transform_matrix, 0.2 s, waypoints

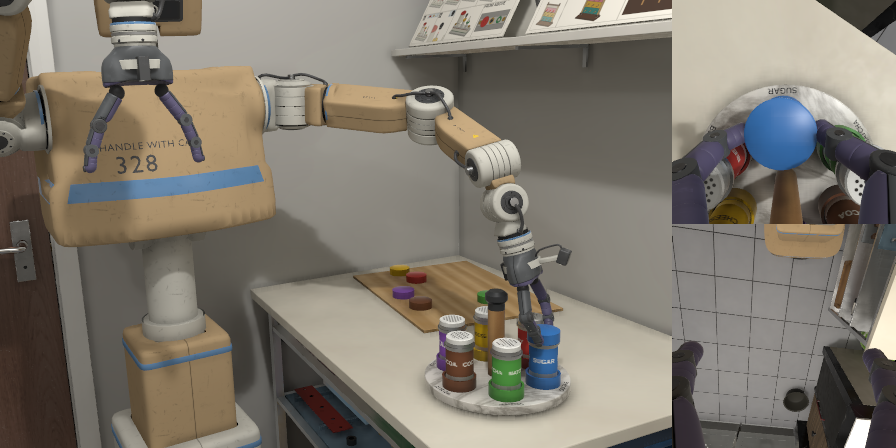R 394 -114 469, 0 0 -100, 0 100 0, 126, tips 0 -74 146, 0 74 147. L 510 512 115, 26 15 -95, 50 -86 0, 47, tips 0 30 145, 0 -34 146. Base. Camera 1365 -340 568, -86 46 -21, 48 88 -4
right matrix: -1.000 0.000 -0.001 0.394 0.000 1.000 -0.002 -0.114 0.001 -0.002 -1.000 0.469; gripper: 0.126; thumb: 0.000 -0.074 0.146; index: 0.000 0.074 0.147
left matrix: 0.824 0.504 0.260 0.510 0.481 -0.864 0.151 0.512 0.301 0.001 -0.954 0.115; gripper: 0.047; thumb: 0.000 0.030 0.145; index: 0.000 -0.034 0.146
base: 0.000 0.000 0.000

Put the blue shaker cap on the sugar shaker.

right matrix: -1.000 0.000 -0.001 0.393 0.000 1.000 -0.001 -0.114 0.001 -0.001 -1.000 0.469
left matrix: 0.825 0.503 0.257 0.509 0.481 -0.864 0.149 0.511 0.298 0.001 -0.955 0.104; gripper: 0.033; thumb: 0.000 0.000 0.135; index: 0.000 0.012 0.127
